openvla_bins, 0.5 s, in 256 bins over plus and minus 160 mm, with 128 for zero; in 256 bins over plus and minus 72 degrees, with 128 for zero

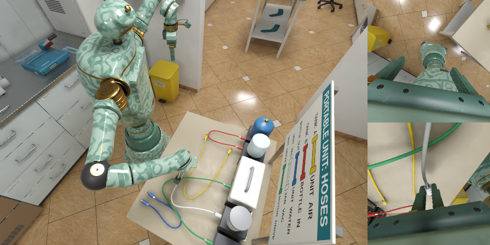R 14 190 881, 10 20 97, -99 -10 12, 14. L -56 -386 971, 4 58 81, -1 81 -58, 110. Base. Camera 898, -4 -58 -81

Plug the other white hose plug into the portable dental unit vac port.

151 150 101 131 162 176 1 128 128 128 128 128 128 255 128 128 128
